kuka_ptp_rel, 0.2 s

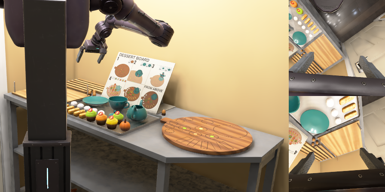R joints 34 54 -42 114 -62 -30 97, 512 -158 278, 46 32 -83, -41 90 11, 110. L joints 150 19 -137 83 -81 56 135, 513 189 592, 0 0 -100, 0 100 0, 110. Torso joints 910. Base. Camera -1384 -116 665, 94 -17 -29, -16 -99 5

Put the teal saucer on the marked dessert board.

R: PTP_REL {A1 5.44, A2 -5.00, A3 -10.69, A4 -4.57, A5 -0.54, A6 -7.81, A7 -3.04}
L: PTP_REL {A1 0.08, A2 -0.08, A3 -0.03, A4 -0.07, A5 -0.08, A6 0.11, A7 -0.09}
